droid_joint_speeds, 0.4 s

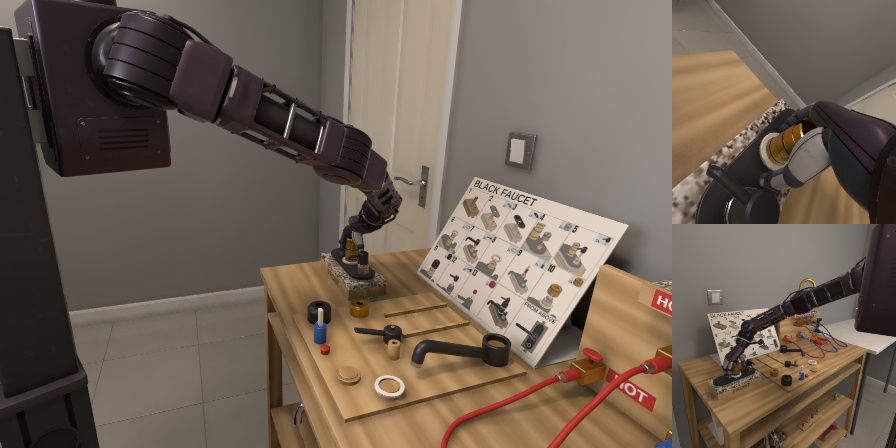R joints 66 15 -101 41 130 -45 -77, 566 -36 67, -2 1 -100, 20 98 0, 61, tips 13 3 104, 18 76 106, 3 76 106, -11 74 103, -23 75 91. Torso joints 840. Base. Camera -127 -720 474, 64 70 -31, 74 -67 3

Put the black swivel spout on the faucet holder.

[0.24, 0.16, -0.26, 0.44, 0.04, 0.20, 0.34, 0.42, 0.000, 0.030, 0.000, 0.000, -0.026, 0.000, 0.000, -0.027, 0.000, 0.000, -0.028, 0.000, -0.001, -0.012, 0.000, -0.004, 0.000, 0.000, 0.000]
